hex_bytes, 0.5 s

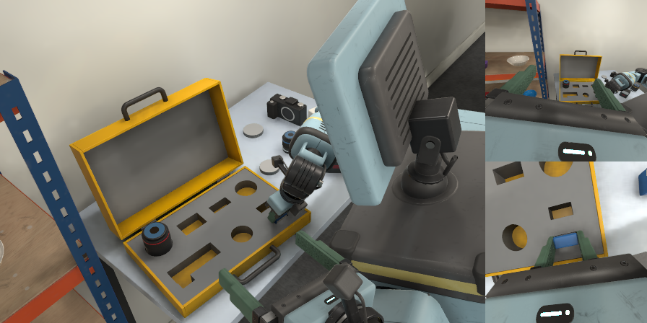R 18 905 850, -27 91 32, 76 0 65, 41. L -9 472 365, -60 9 80, 80 17 58, 110. Base. Camera 961, -6 65 76, 100 8 0

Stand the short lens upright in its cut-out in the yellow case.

8107FE7DD8008008007CD800800800800800800000800800800
